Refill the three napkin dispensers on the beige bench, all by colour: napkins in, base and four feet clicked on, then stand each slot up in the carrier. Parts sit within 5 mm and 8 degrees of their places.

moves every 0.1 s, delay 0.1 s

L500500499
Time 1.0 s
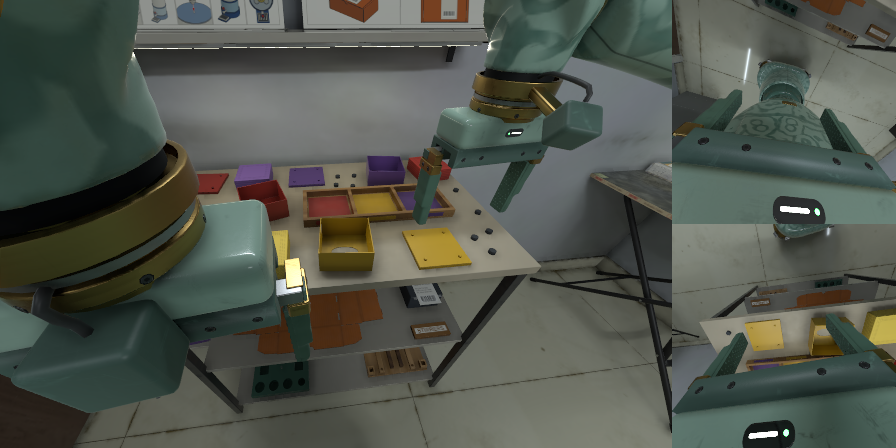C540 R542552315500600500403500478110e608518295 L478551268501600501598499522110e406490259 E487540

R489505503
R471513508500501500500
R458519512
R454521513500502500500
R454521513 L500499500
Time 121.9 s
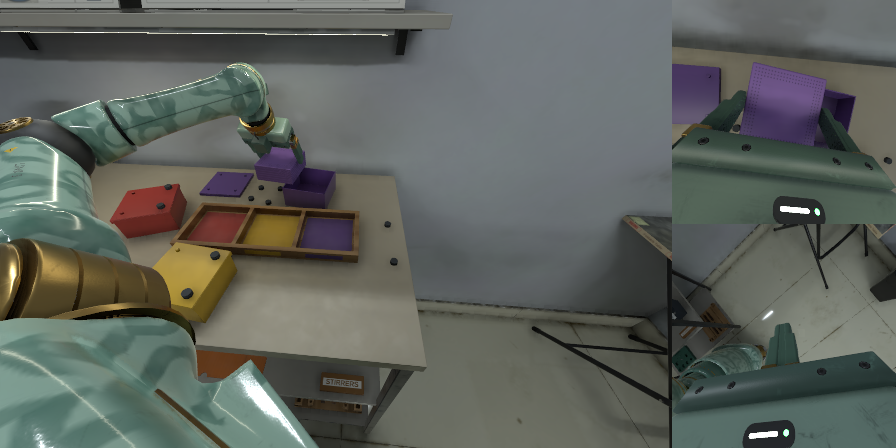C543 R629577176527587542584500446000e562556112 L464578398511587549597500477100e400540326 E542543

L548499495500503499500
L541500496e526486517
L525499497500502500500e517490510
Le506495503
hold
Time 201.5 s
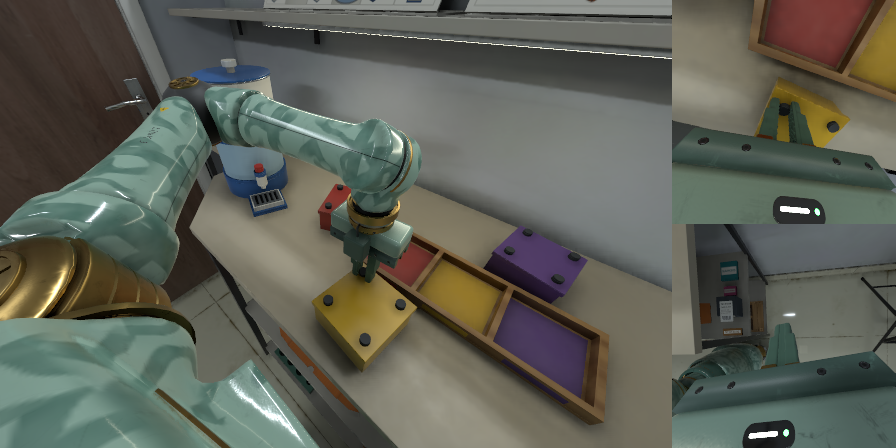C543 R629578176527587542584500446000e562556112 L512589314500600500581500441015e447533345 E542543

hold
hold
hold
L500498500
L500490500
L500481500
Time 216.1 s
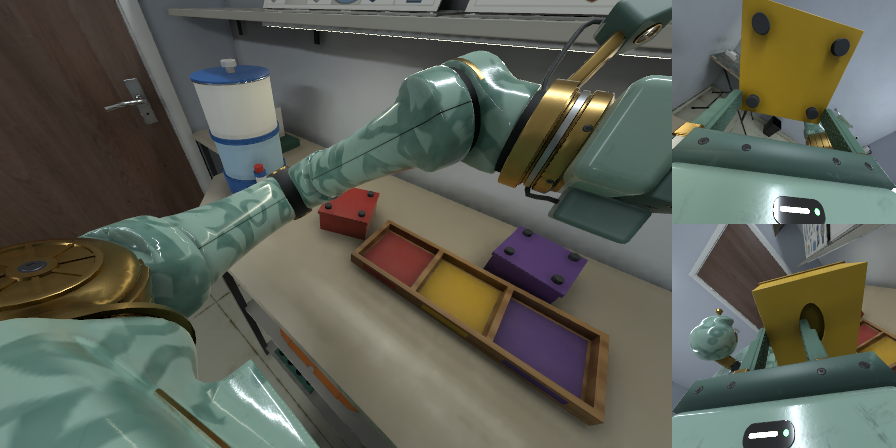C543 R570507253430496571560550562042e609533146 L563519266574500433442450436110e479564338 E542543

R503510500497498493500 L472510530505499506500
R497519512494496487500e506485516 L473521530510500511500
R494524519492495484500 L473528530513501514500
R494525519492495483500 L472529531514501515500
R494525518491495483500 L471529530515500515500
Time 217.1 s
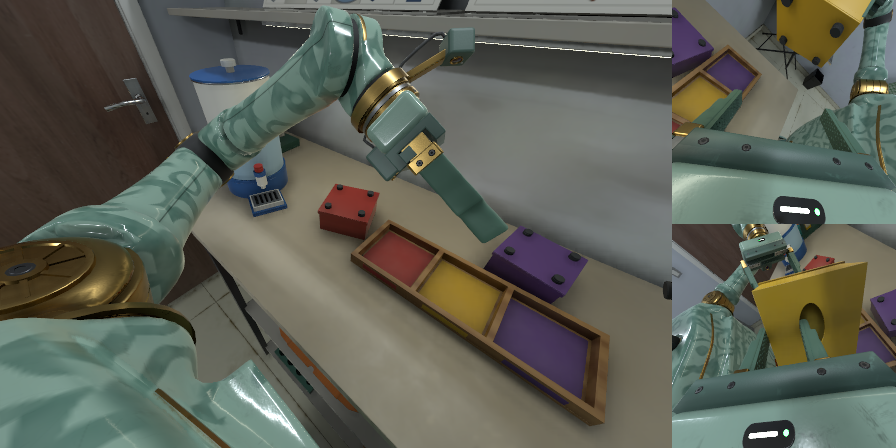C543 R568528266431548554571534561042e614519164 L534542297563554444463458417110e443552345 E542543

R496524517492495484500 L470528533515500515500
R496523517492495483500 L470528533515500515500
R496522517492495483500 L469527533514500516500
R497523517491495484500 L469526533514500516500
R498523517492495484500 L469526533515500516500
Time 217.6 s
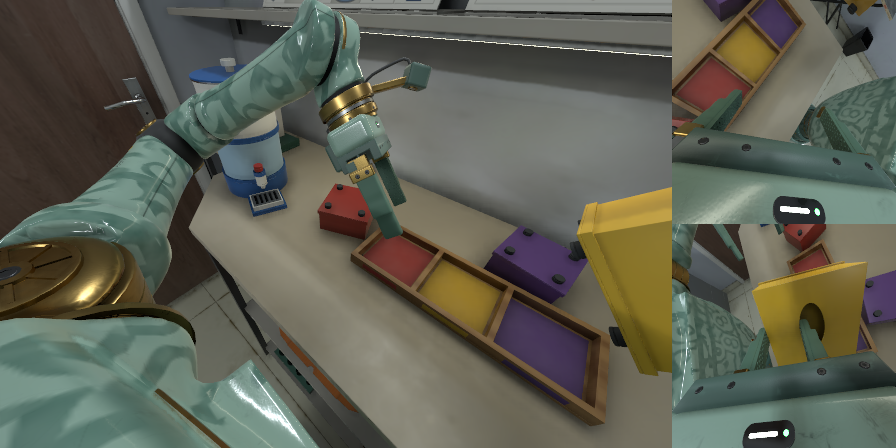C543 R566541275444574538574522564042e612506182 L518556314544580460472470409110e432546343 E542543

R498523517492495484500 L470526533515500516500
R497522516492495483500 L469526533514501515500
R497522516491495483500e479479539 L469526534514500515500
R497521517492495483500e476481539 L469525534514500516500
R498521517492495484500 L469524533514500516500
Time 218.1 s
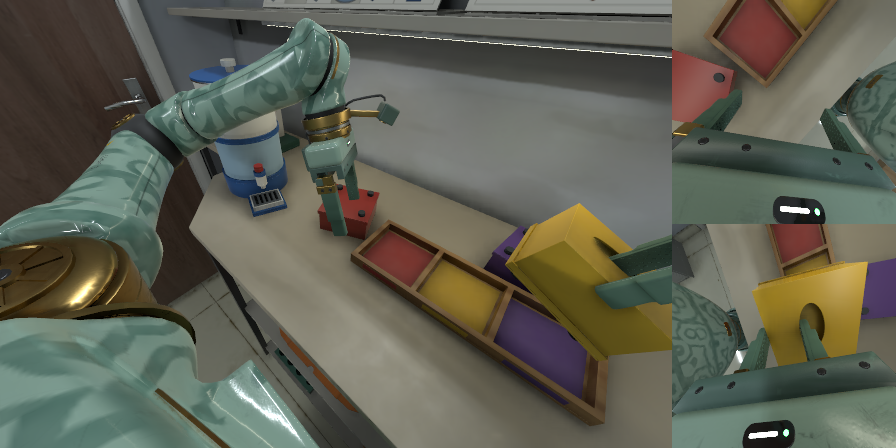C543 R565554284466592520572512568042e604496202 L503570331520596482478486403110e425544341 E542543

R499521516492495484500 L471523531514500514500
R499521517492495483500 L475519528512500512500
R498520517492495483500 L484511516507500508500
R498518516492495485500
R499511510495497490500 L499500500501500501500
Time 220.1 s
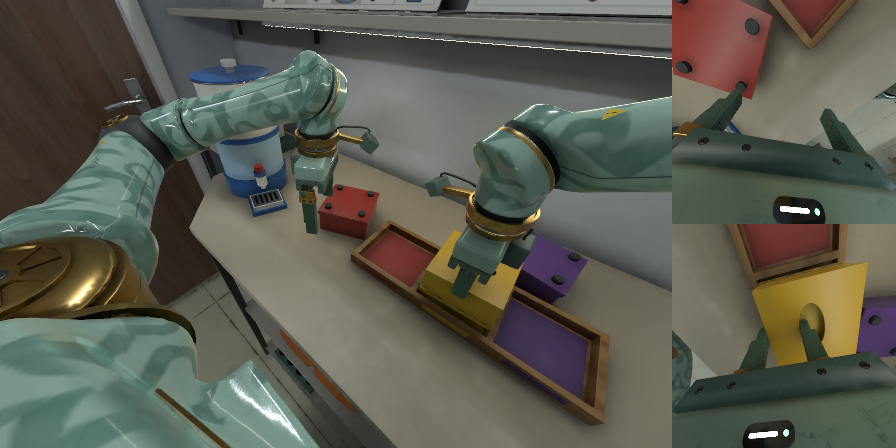C543 R551584304510599502566492575042e573498244 L491579344500600500479500402110e422543340 E542543

hold
R500501499
R501504499
R501505499
R500504500
R498502500
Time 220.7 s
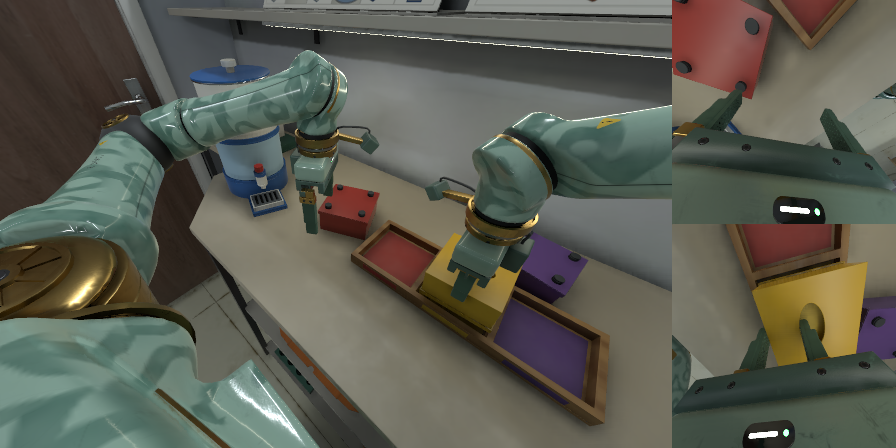C543 R552586304510599501566492575042e573499244 L491579344500600500479500402110e422543340 E542543

R497500500
R496499499
R496499499
R498500499500500501500
R500501500500500503500
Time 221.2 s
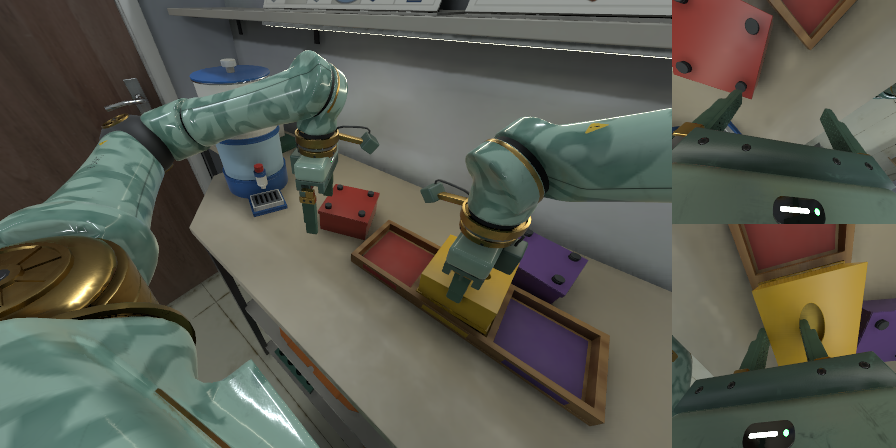C543 R550587304510599502566492575042e572499245 L491579344500600500479500402110e422543340 E542543

R502501500500500505500
R502502500500500505500
R502502499500500505500
R502502499500500505500
R501502499
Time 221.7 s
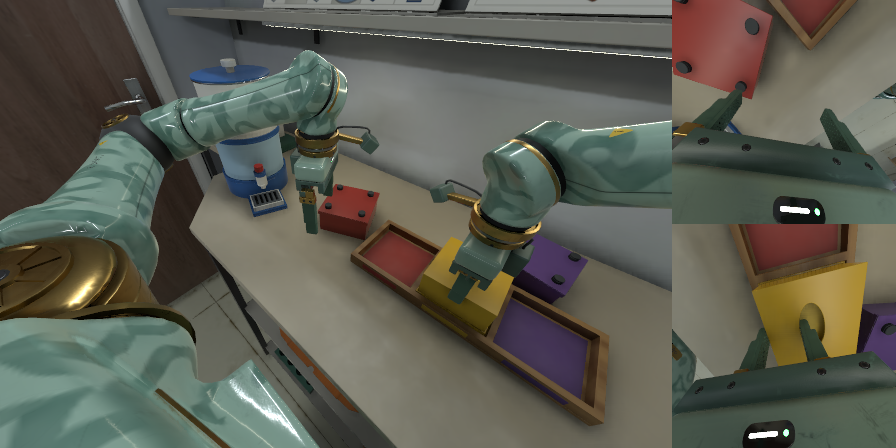C543 R551588304502600501566498575042e577502244 L491579344500600500479500402110e422543340 E542543

R501502500
R500503500
R500503500
hold
R501502499
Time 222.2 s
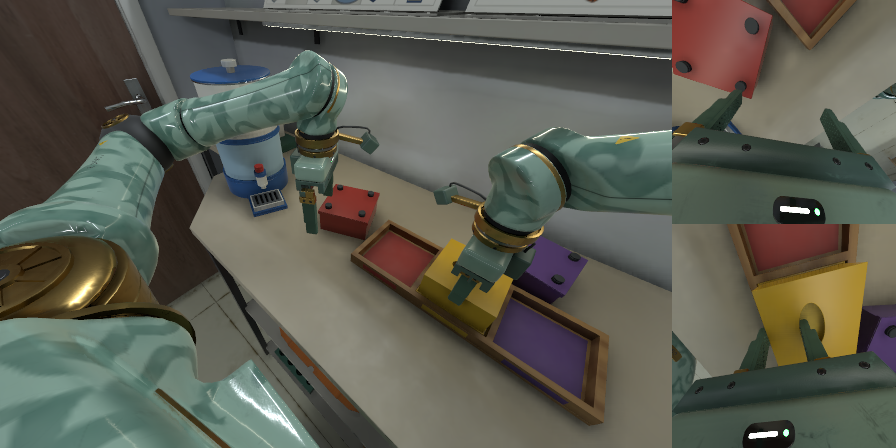C543 R552590304500600502567499575042e579503244 L491579344500600500479500402110e422544340 E542543

hold
R500502499
R500500500500500500500
hold
hold
hold
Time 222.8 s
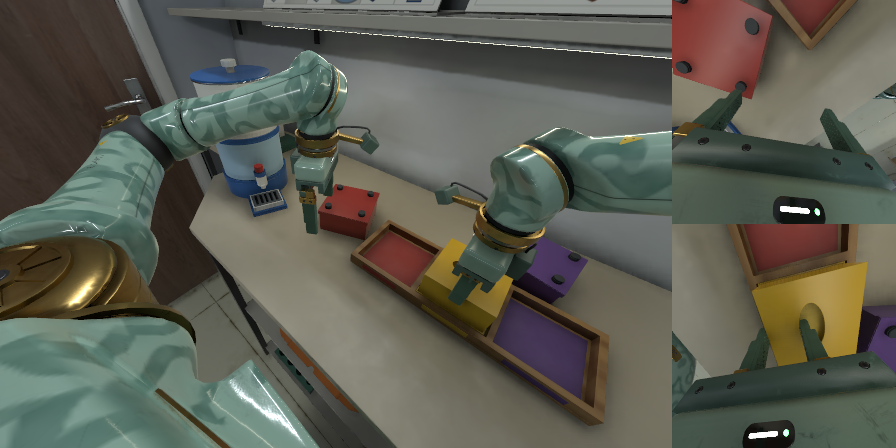C543 R552590304499600502567499575042e579503244 L491579344500600500479500402110e422544340 E542543

R500500499500500500518
hold
hold
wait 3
R500486499499500499500 L505504518500503500500
R499473499499500501500 L509509536501506500500
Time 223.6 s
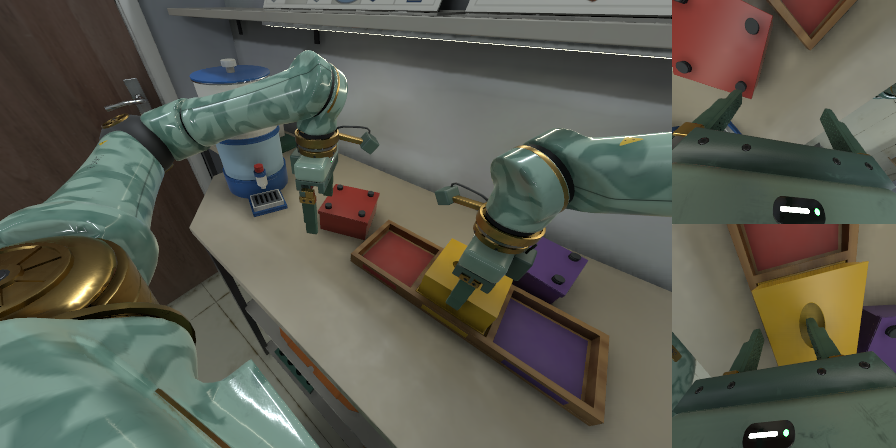C543 R552590304499600502567499575060e579503244 L491579344500600500479500402110e422543340 E542543

R499472501501500507500 L512508546501507500500
R500480502504501514500 L512504547500507500500
R503485504505501518500 L512504542500506500500
R506487505505501519500 L510506534501505499500
R507488506505502519500 L505505520
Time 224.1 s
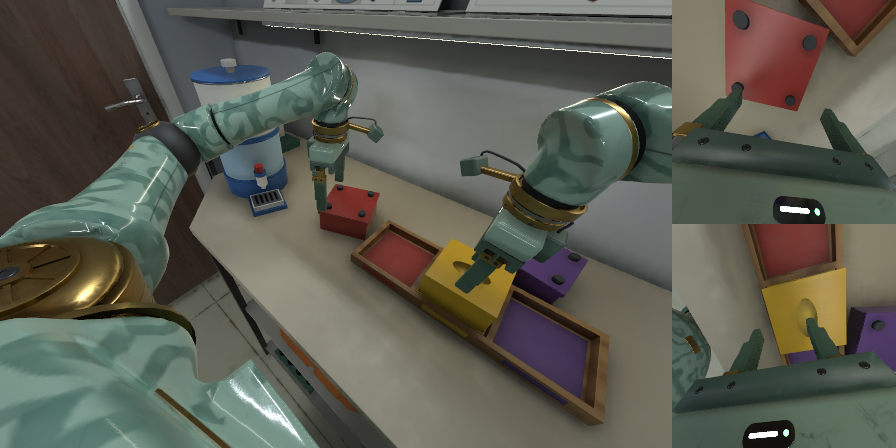C543 R552579305484598506567507574060e586502238 L496582365500600499469499405110e431547343 E542543

R508489507506502519500
R509491507506501518500 L500500501
R510492507506501518500
R511493508505501519500
R511494508505501519500 L500499499
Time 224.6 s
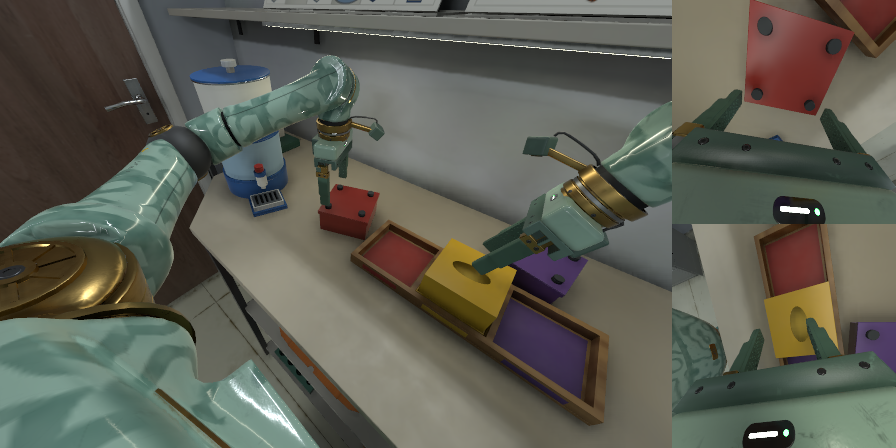C543 R556574309453587516564521574060e600514231 L497583371500600500467500406110e434549343 E542543

R511494507505502518500
R511494507506502518500
R511492507506501519500
R511490507505501519500
R510487507505502519500
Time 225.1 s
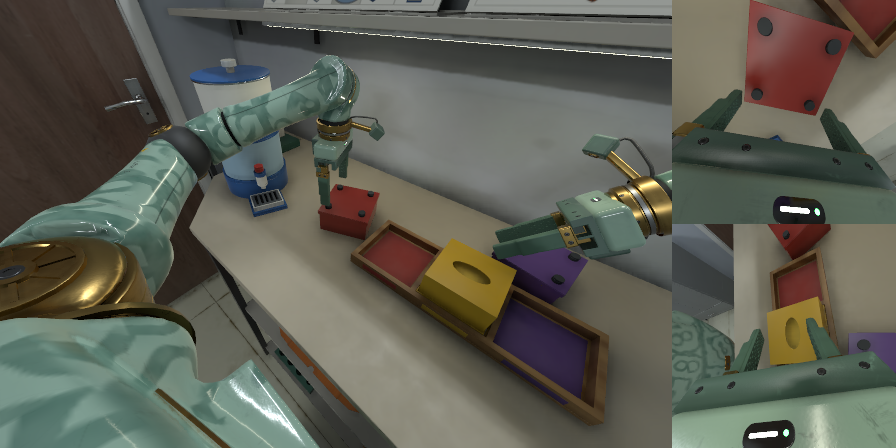C543 R563571313428565524556534575060e608528228 L497583370500600500467500406110e434549343 E542543

R509485506506502518500
R508483505506501518500e502517499
R507482505505501519500
R506481504505501519500
R505480503505502519500
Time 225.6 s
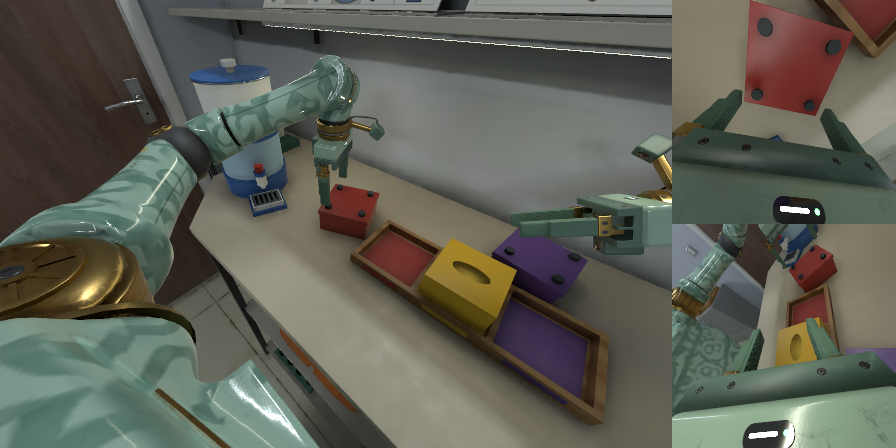C543 R568563316412535531545544578060e609539228 L497583370500600500467500406110e434549343 E542543

R505479502506502518500
R505479502506501518500
R504478502506501519500
R503478502505501519500
R502478500505501519500
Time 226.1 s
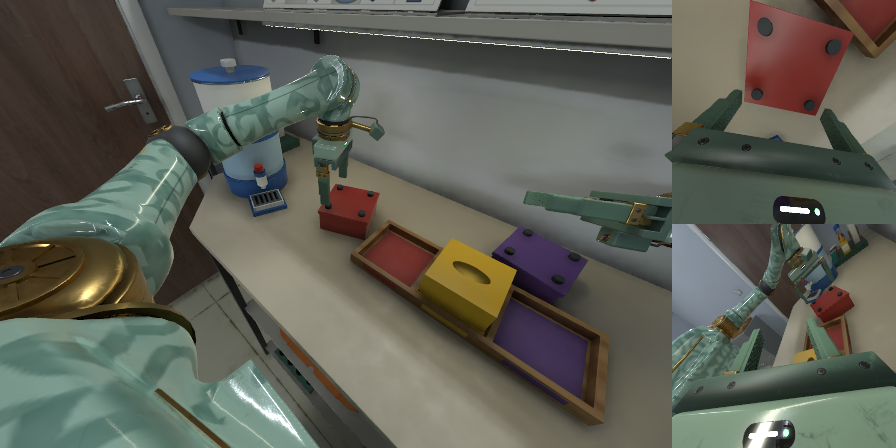C543 R570552318406502535531549581060e609548228 L497583370500600500467500406110e434549343 E542543

R501479500505501517500
R501487500503501511500
hold
hold
hold
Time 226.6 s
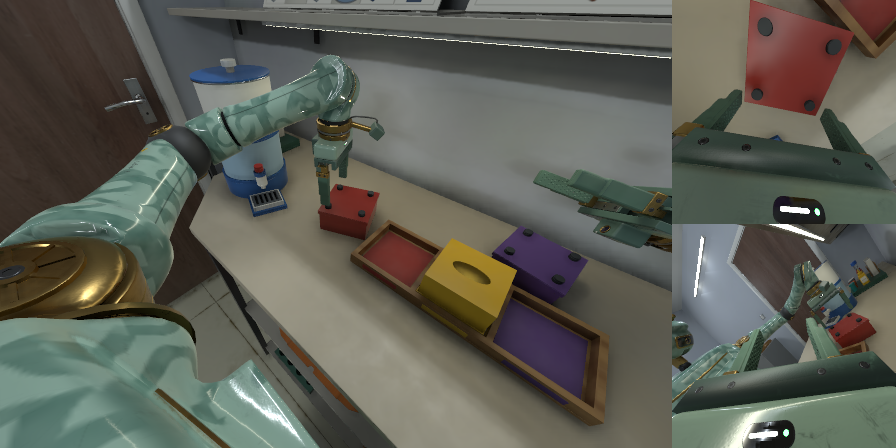C543 R571545318409478536521550584060e608554228 L497583370500600500467500406110e434549343 E542543

hold
hold
R499500499
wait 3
L499506500500501500500
L499512500
L499514500
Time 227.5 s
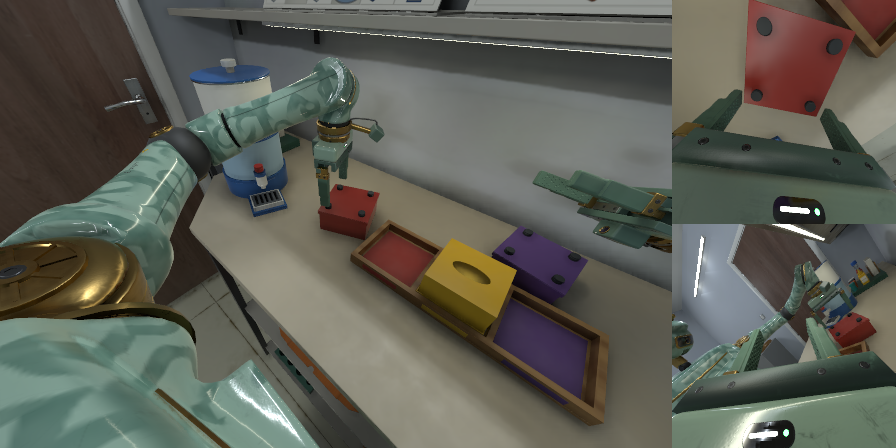C543 R571545318409478536521550584060e608554228 L497585370500600500466500406110e434549343 E542543

L499512499
L499508499
hold
L500501500
L500501500500500500482
hold
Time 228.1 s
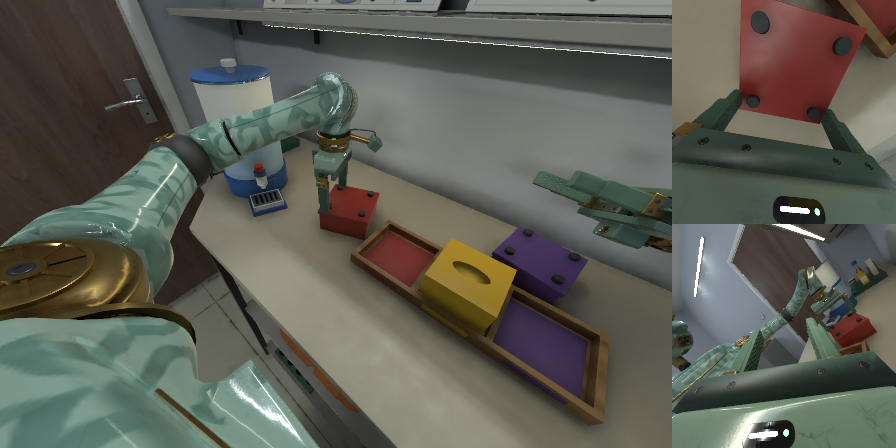C543 R571545318409478536521550584060e608554228 L497589370500600500466500406110e433552343 E542543

hold
hold
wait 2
L499490499500500501490
L500479499499500500500
L503472497496498494500
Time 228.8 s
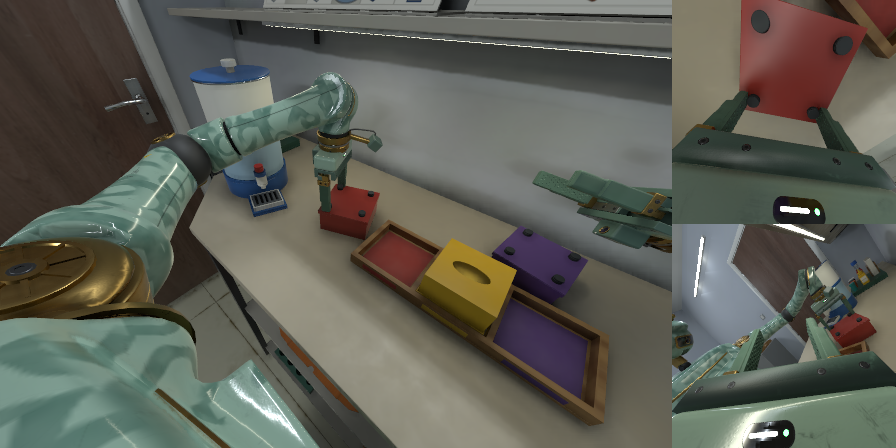C543 R571545318409478536521550584060e608554227 L497588370500600500466500406096e433551343 E542543

L507473493492496487500
R499499499 L510475490491494484500
L513476488490494484500
L515478485490494485500
L517480483490494484500
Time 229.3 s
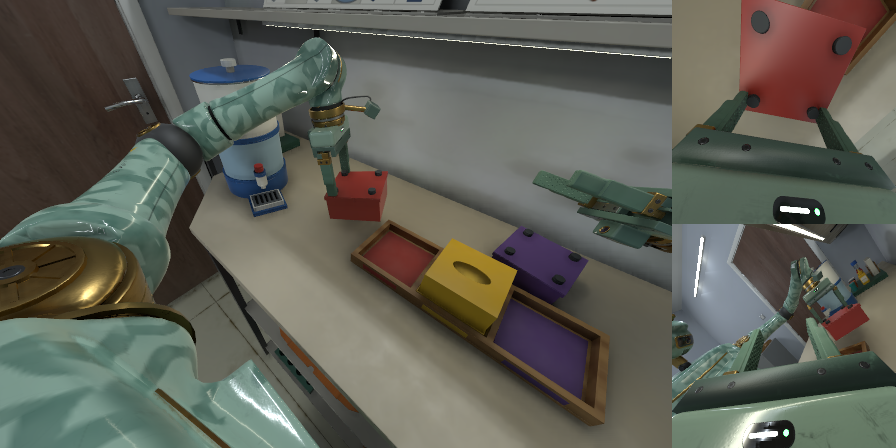C543 R571545318409478536521550584060e608554227 L501576367520597489472495404095e430548342 E542543

L518483482490494484504
L519485481490495484500
L519487480490495484490
L519488480490494484500
L519490480489494484500
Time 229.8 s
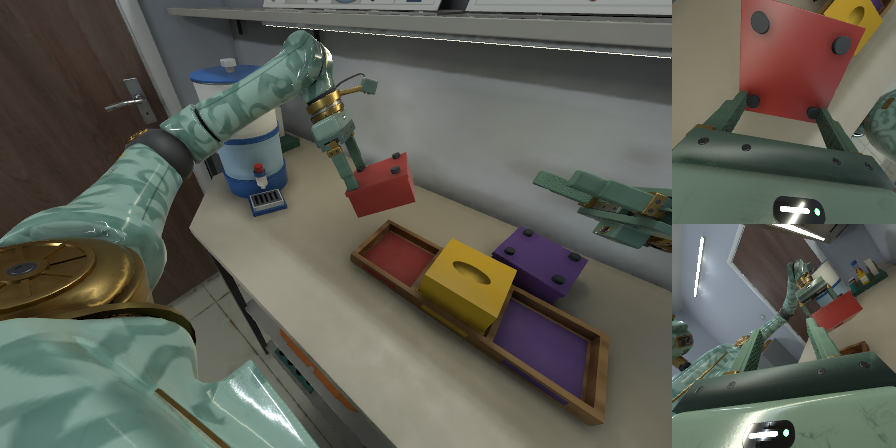C543 R571545318409478536521550584060e608554227 L511568358547585476479485404095e426550341 E542543

L520491480490494484500
L520492479490494484504e491514494
L520493479490495484500e490514493
L520495480490495484490
L519495480490494483500
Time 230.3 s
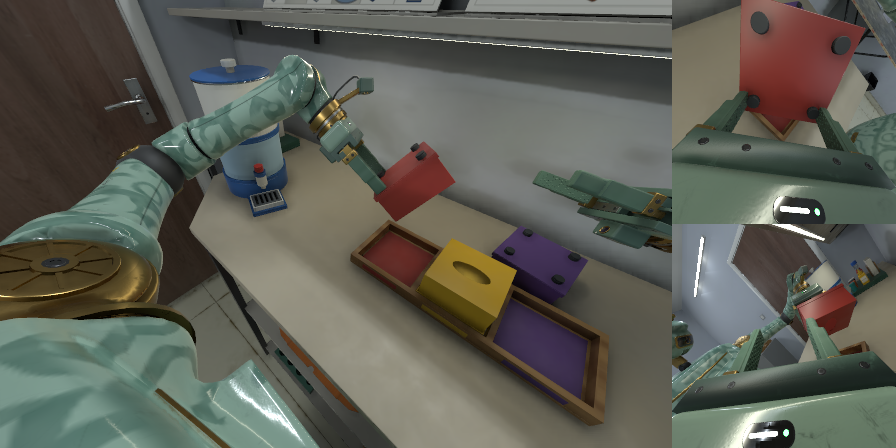C543 R571545318409478536521550584060e608554228 L522564348571563469483473405095e421555338 E542543

L519495480490494484500
L519495480490494484500
L519495480490495484504
L518494481490495484500
L518494481490494484490
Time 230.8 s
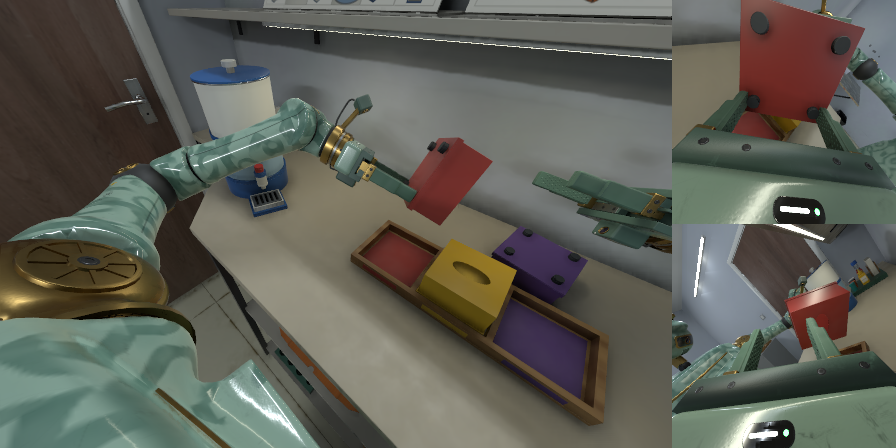C543 R571545318409478536521550584060e608554228 L532562338588535469483461409095e417562335 E542543

L518494481490494484500
L517494481490494483500
L516494483490495485500
L510496489494497490504
L503497495498499496500
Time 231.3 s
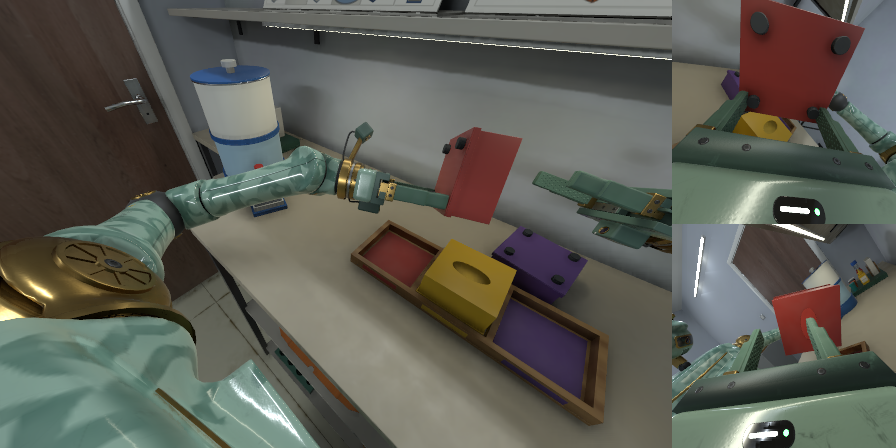C543 R571545318409478536521550584060e608554228 L542559329597504475480451415095e419574331 E542543

L499498499500500499490
hold
hold
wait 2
L500499500500500500504
hold
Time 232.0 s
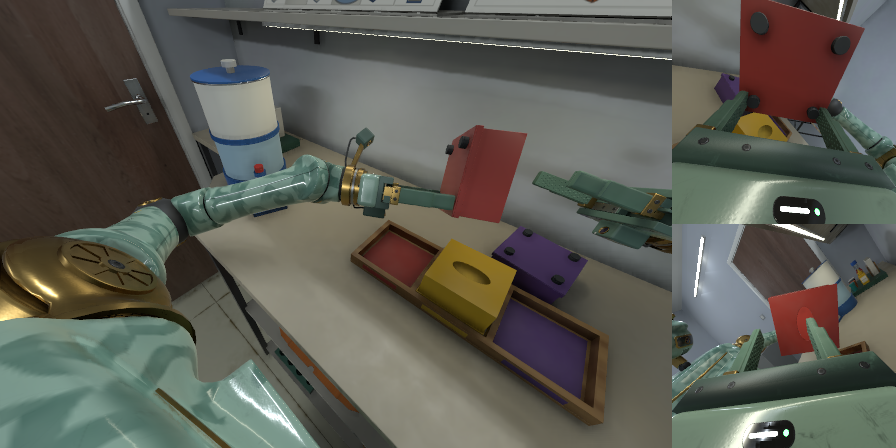C543 R571545318409478536521550584060e608554228 L542559328597500475479450416095e420576330 E542543

L500499499
L500499499500500499490
hold
hold
hold
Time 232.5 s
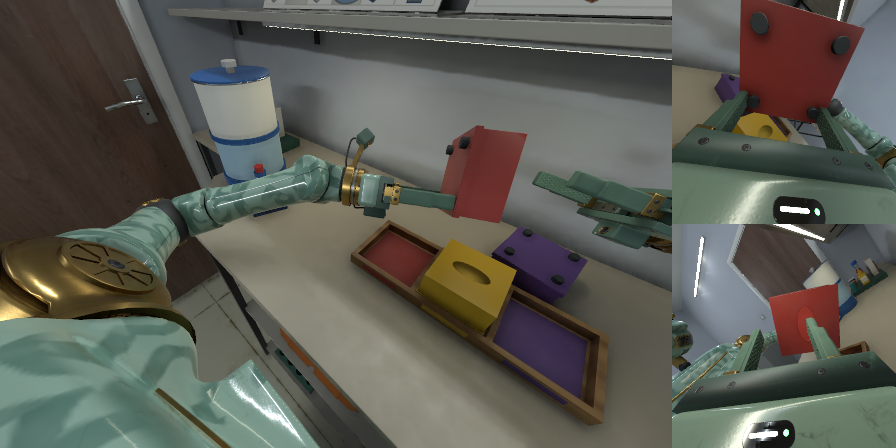C543 R571545318409478536521550584060e608554228 L543559328597500475479450416095e420576330 E542543

R488501501500501501500
R477502503499501502500
R472502504
R473501504499500501500e499503502
R475501504e498502503 L499499499500500500504
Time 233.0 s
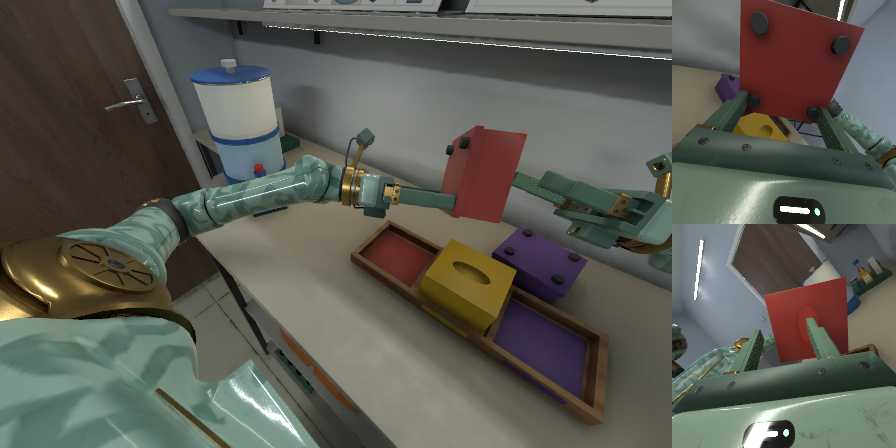C543 R562546320410477537521551583060e608556227 L543559328597500475479450416095e420576330 E542543

R480500504500501501500e498502503
R488499502
R496500500500500500503 L500498499500500499490
R500500499500500500503
R500500499500500500476
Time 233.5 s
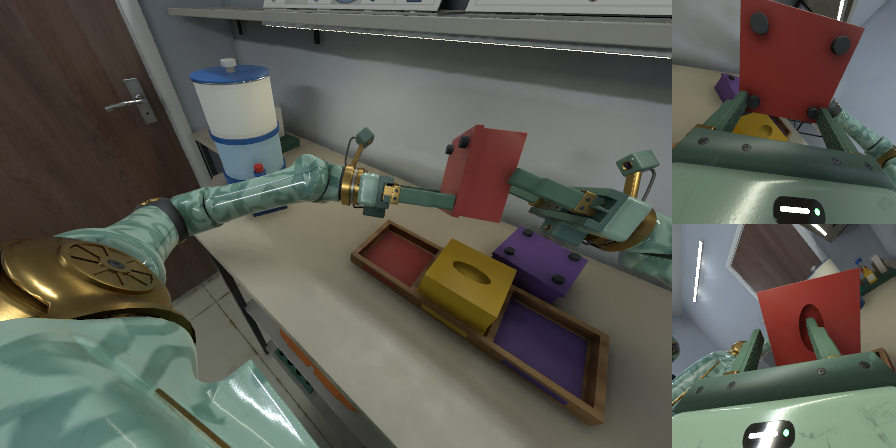C543 R556546321410476538521552583063e607557228 L542559328597500475479450416095e420576330 E542543

hold
L500499499501500500504
hold
hold
R499499500500500500492 L499499499500500499490
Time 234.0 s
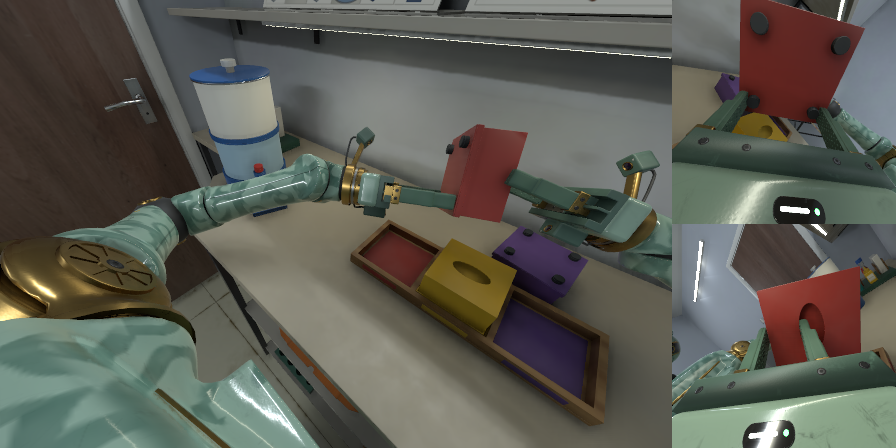C543 R556546321410476537521552583042e607557228 L543559328597501475479450416095e420576330 E542543

hold
hold
L500499499
L500499499501500500504
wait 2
L500499499500500499490
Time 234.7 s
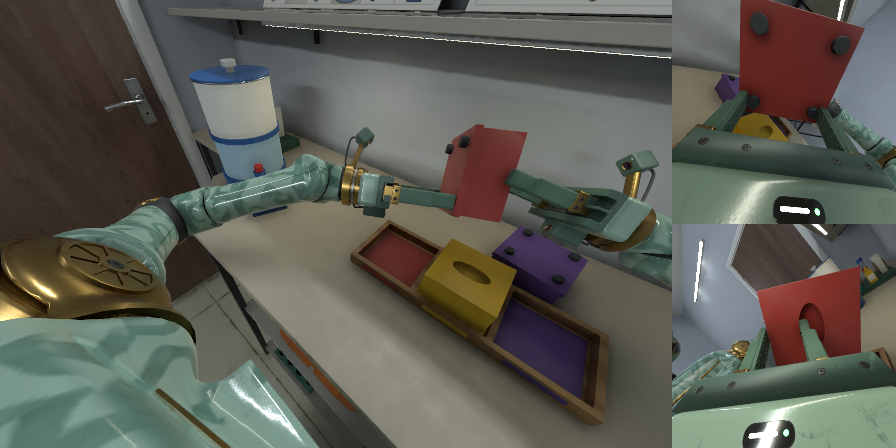C543 R556546321410476537520552583042e607557229 L542559328597500476479450416095e420576330 E542543

hold
hold
R500498500
L500499499501500500504
hold
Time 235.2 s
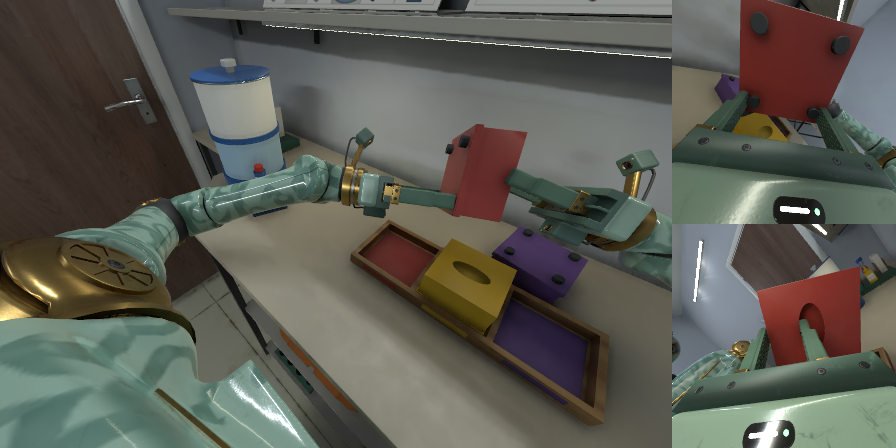C543 R556546321410476537521552583042e607557229 L543559328597500476479450416095e420576330 E542543

hold
L499500499500500500490
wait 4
L500499499501500500504
L500499499501500500515
hold
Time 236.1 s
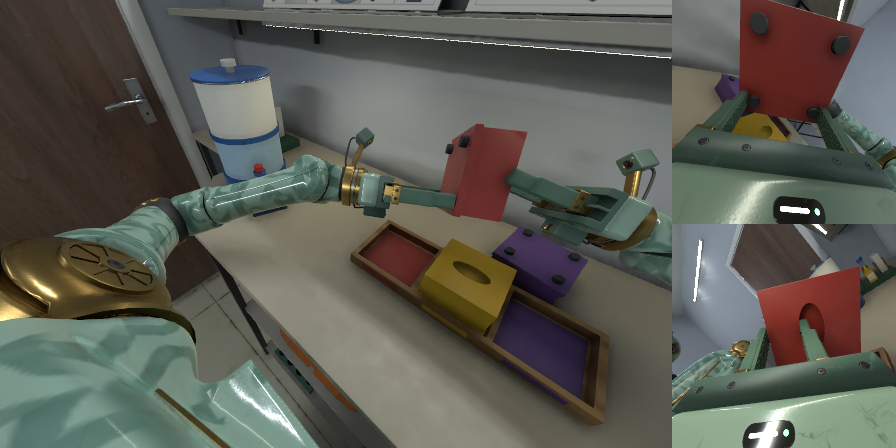C543 R556546321410476537521552583042e607557229 L543559328597500476479450416108e420576330 E542543

R499499499
hold
hold
R506499497 L483500504
R511500495500500499500 L469500509500500501500
R505501494499500492500 L469504508502500508500e470475494
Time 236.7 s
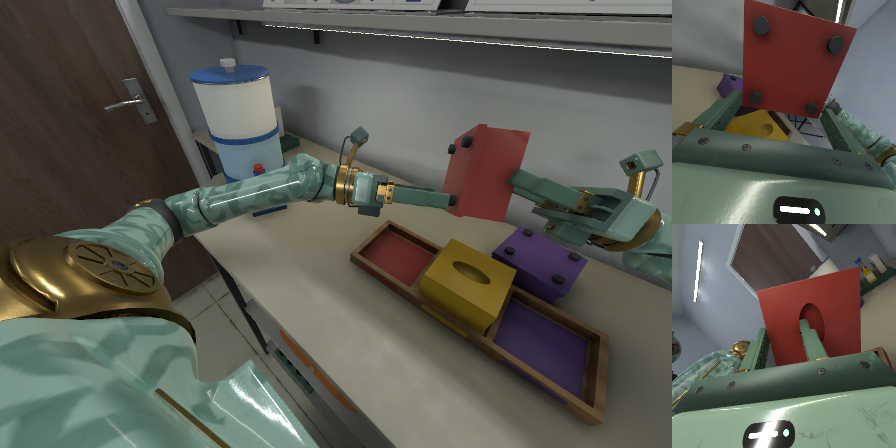C543 R557546321410476538521552583042e607557228 L538559329597500476479450416110e418576329 E542543

R495503493497499485500 L479507505504500514500e478459504
R490503492496499481500 L483510504505501518500
R490504491496499480500 L483510505505501519500
R491504491496499480500 L482510505505500520500
R491504491496499481500 L482510505505500520500
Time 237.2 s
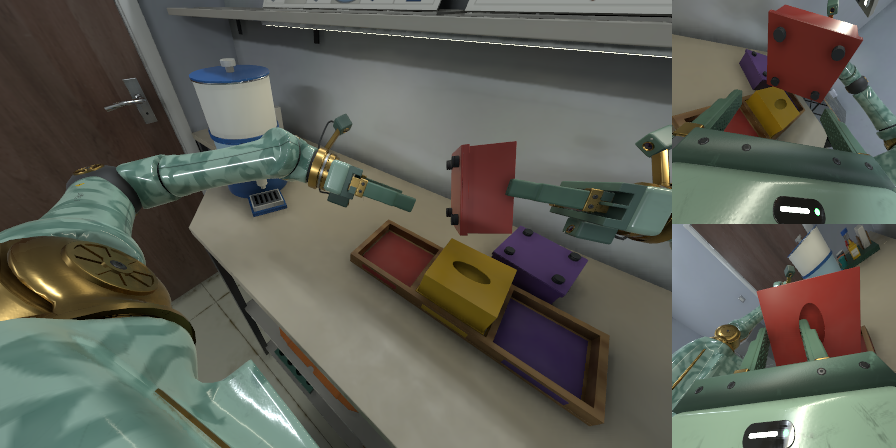C543 R555548317407505537534549580042e611546225 L527563332593528476492452412110e407559329 E542543

R492504491496500481500 L482510505505500519500
R492504491496499481500 L482510506505500519500
R492505491496499481500 L482510506505500519500
R492506492496499480500 L482509505505501520500
R493507492496499480500e492466499 L481509505505501520500
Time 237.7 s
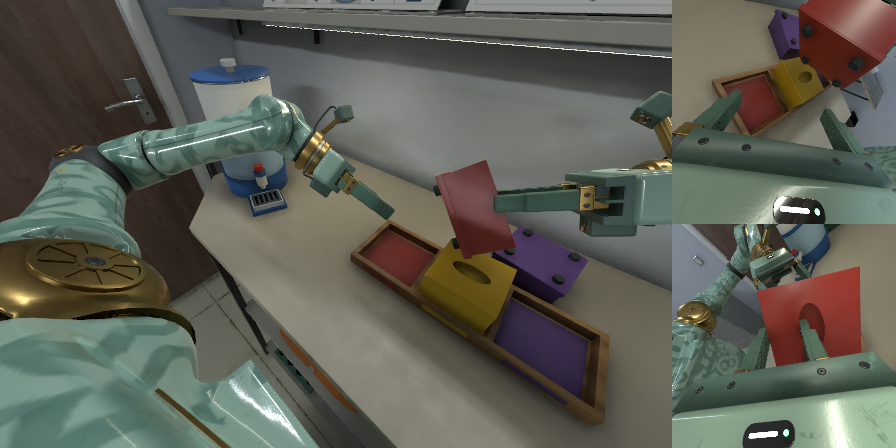C543 R551551313415539534550541577042e611530223 L518568336578560481508460409110e406551330 E542543

R494508492496499481500e489465502 L481509506505500519500
R495509492496499481500e488467502 L481509506505500519500
R496510493496499480500 L481508506506501520500
R497510493497499480500 L480508505506501520500
R498513493496499481500 L479509505505500520500
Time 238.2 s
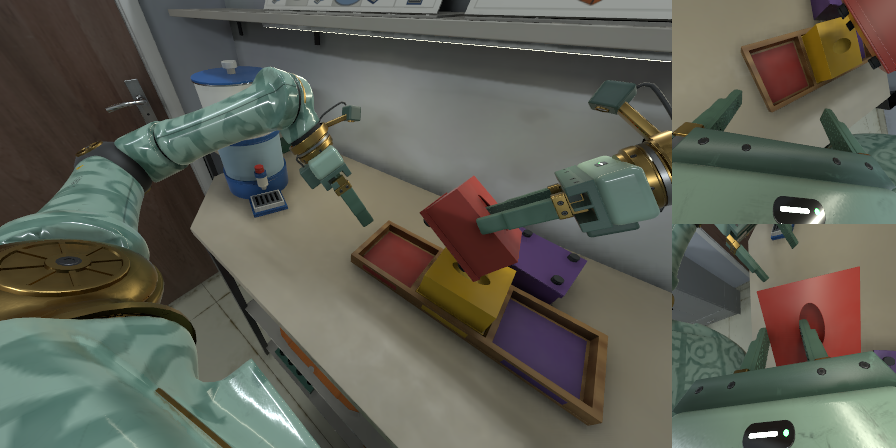C543 R549557309434569529560527575042e605514224 L508573339553584487520473406110e412551334 E542543

R500512495496499481500 L479508506505500520500
R500512496496499481500 L480507506505501520500
R500512496496499480500 L479507506505501519500
R501512496496499480500 L479506506505500519500
R503512496496499480500 L478506506505500520500
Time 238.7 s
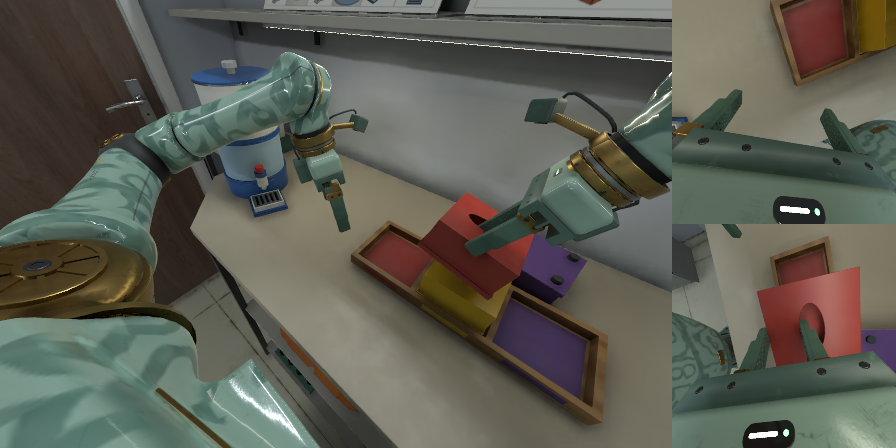C543 R549564307461590521566511574042e595501228 L498578342521598495526489404110e419550338 E542543

R504511497497500482500 L480505506505500519500
R503507498498500488500 L488503504504500512500
hold
L499500499
hold
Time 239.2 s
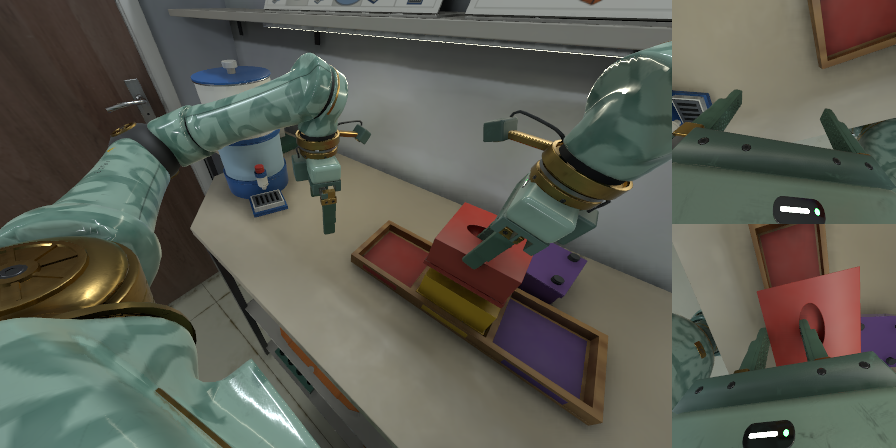C543 R550568306481597517567500575042e585494232 L491579345500600500528500404110e423547340 E542543

hold
hold
R490483507501500500500
R480469516502500501500
R469473525503499500500e472495516
R464489530503499500500e469502522
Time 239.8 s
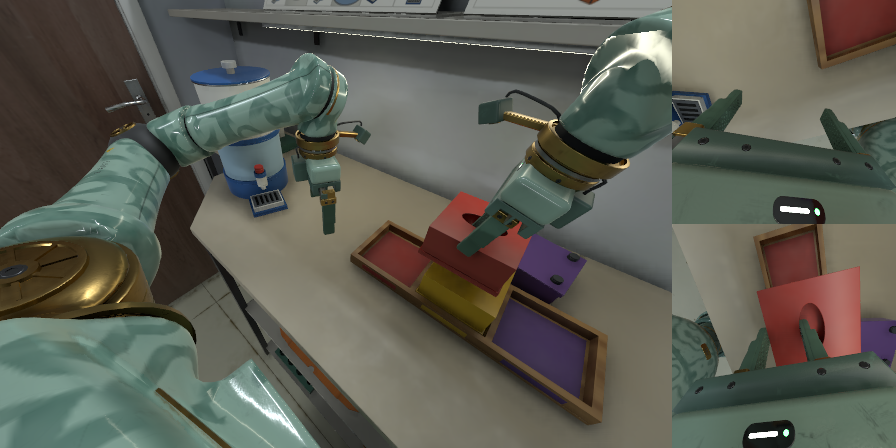C543 R546562309480596518567500575042e582493234 L491579344500600500528500404110e423547340 E542543

R462503532503500501500
R464511530504500501500
R472526522
R482539515503500501500
R491544509503500501500
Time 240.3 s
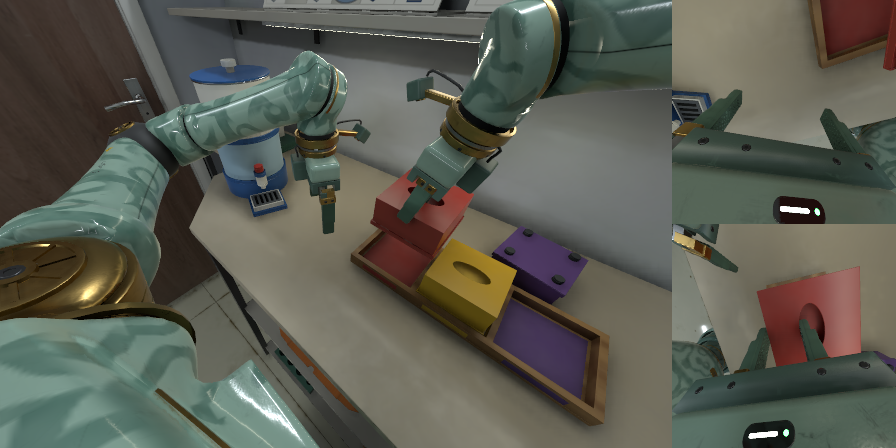C543 R529564324480595522566497575042e567498246 L491579344500600500528500404110e423546340 E542543

R497540504503500500500
R499531501
R500520500
R500510499501500500500
hold
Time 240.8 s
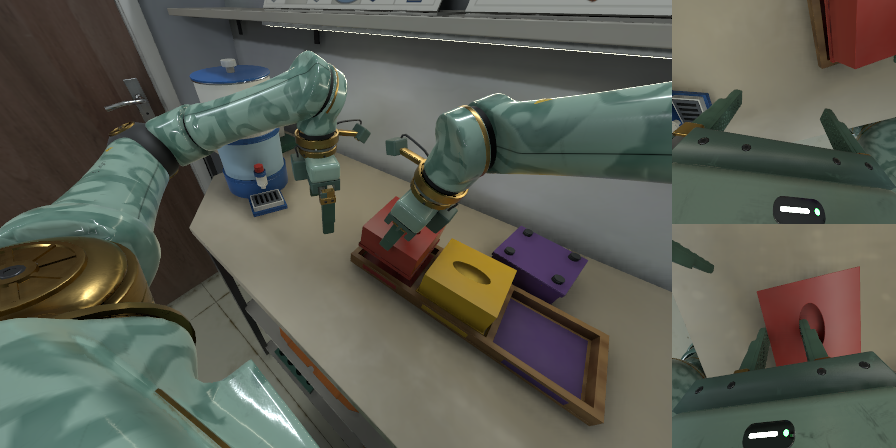C543 R526582327479595525566495575042e568506252 L491579344500600500528500404110e423546340 E542543

hold
hold
hold
R500501500
R500503499
R500505499
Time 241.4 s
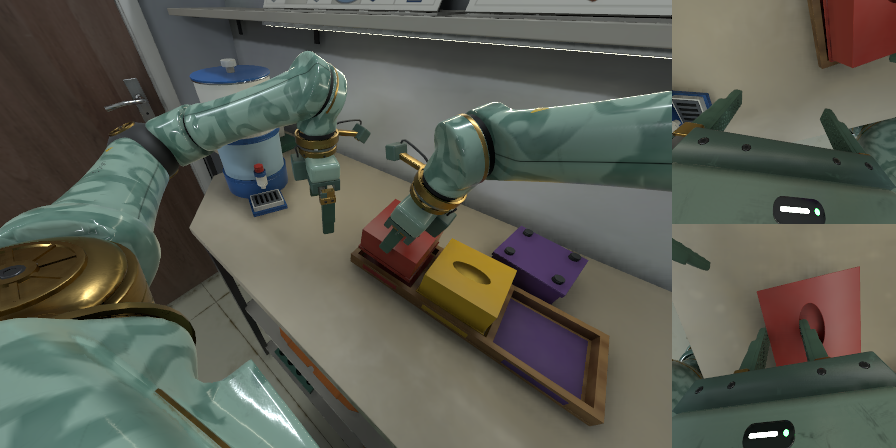C543 R526584327479594525566495575042e568507252 L491579344500600500528500404110e423546340 E542543

R500505499
R500503498
R500500497
R500498496
R500498495500500500500
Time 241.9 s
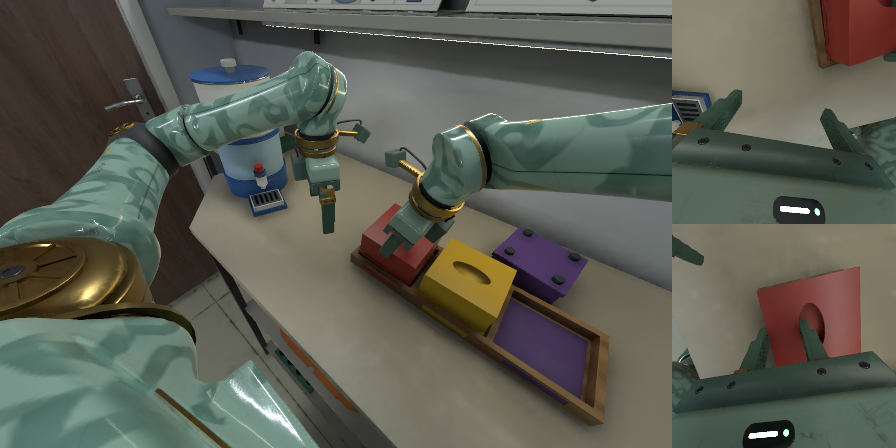C543 R526586326479594525566495575042e568508252 L491579344500600500528500404110e423546340 E542543

R500500497498500500500
R500501499496500500500
R499502501495500500500
R499502502495500500500
R499502502495500500500
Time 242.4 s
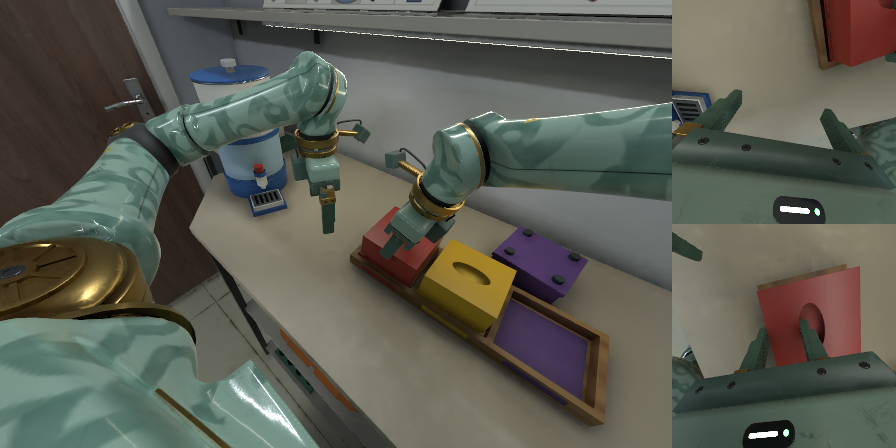C543 R526587325479595521566498575042e568509253 L491579344500600500528500404110e423546340 E542543

R499502502496500499500
R499502501497500499500
R500502501e501507502
R500503500
R500503500
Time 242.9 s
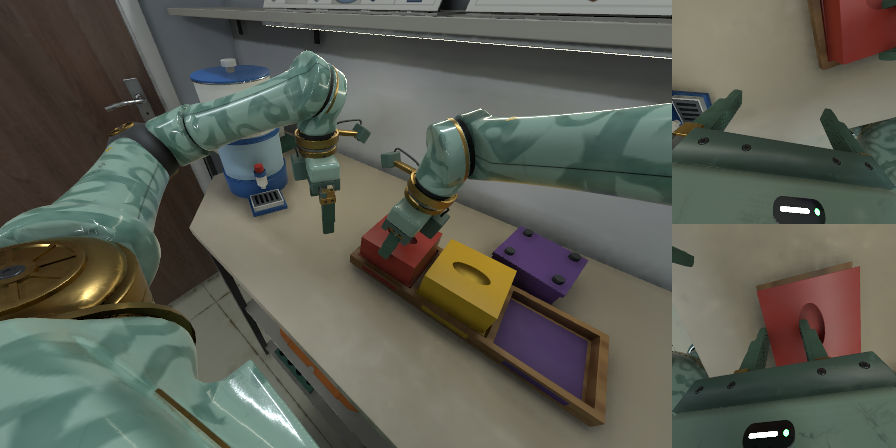C543 R526588326480597514566503575042e565513256 L491579344500600500528500404110e423546340 E542543

R500502500500500500500
hold
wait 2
R500500500500500500500
hold
hold
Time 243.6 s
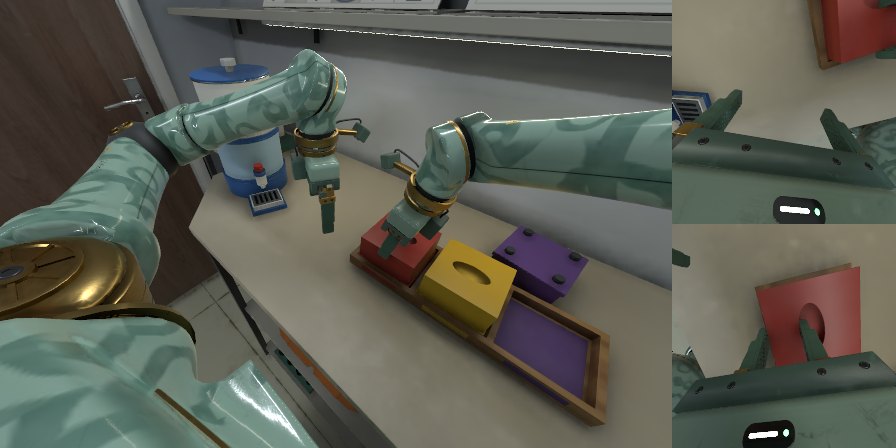C543 R526588327479597516566502575042e566513256 L491578344500600500528500404110e423546340 E542543

hold
R500500499500500500518
hold
R500499500
hold
hold
